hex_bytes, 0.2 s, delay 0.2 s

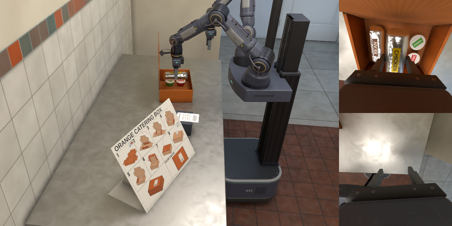R 285 885 2190, 0 100 0, -1 0 100, 70. L 54 928 1830, 0 100 0, -2 0 100, 56. Base. Camera 1046, 1 55 83, 100 -2 0

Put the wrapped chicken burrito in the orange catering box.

8008008008008008005D97FC7FD8FD7E8800800838800800800
